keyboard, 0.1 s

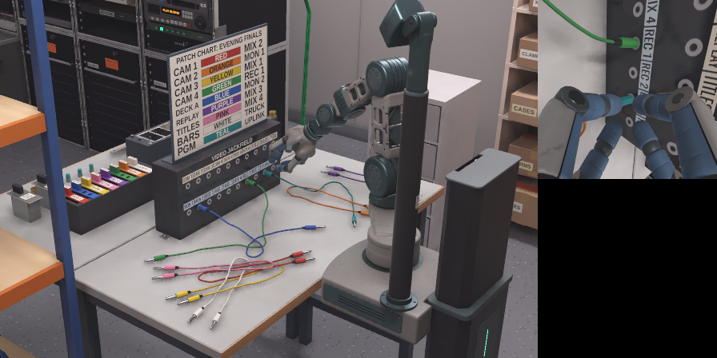R 34 1031 2300, -58 73 37, -5 -48 87, 23, tips 0 -21 157, 21 0 158, 0 21 157, -21 0 158. Base. Camera 2016, 0 43 90, 100 0 0

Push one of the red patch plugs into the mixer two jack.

> d2 s11 q7 l1
